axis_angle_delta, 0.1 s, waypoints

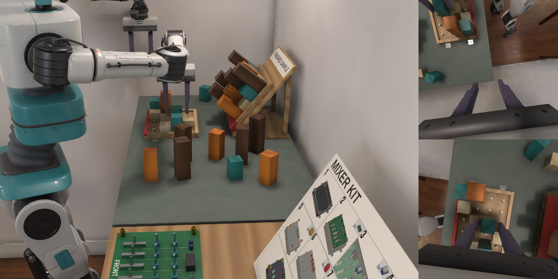R 487 112 63, 5 12 -99, 93 -36 0, 58. L 463 427 167, 0 0 -100, -93 36 0, 58. Camera -79 -1379 675, 38 82 -42, 91 -42 1

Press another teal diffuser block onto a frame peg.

right position: 0.0 -0.4 1.6; rotation: -0.52 -0.79 0.33 0.1
left position: 0.0 0.0 0.0; rotation: -0.32 -0.03 -0.95 0.9
